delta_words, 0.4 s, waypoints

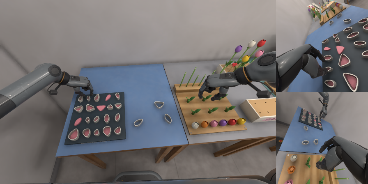R 310 443 320, 0 100 -2, -90 0 43, 19, tips 16 22 124, 26 71 125, 6 44 75, -13 40 67. L -287 551 417, 2 100 1, -91 2 -42, 11, tips 17 -27 124, 25 -65 125, 6 -44 75, -13 -40 66. Base. Head -2 52. Camera 617, 0 79 61, 100 0 0

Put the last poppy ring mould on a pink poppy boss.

R right 0 open 1t500500500i500500500m500500499r500500500 L right 155 up 10 near 17 tipnear 1 ccw 26 open 1t500500500i500500500m500500499r500500500 B500500500 E499500
